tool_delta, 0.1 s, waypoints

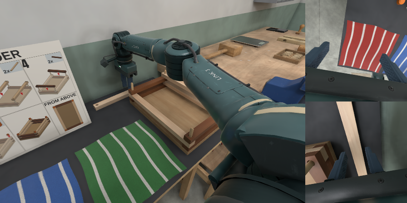R -118 376 601, -1 100 0, -65 0 76, 39. L -618 214 -62, 0 100 0, 78 0 63, 110. Base. Head -39 38. Camera 425, 0 61 79, 100 0 0

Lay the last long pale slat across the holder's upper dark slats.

R500500515500500501500 L500500500 B500500500 E501502
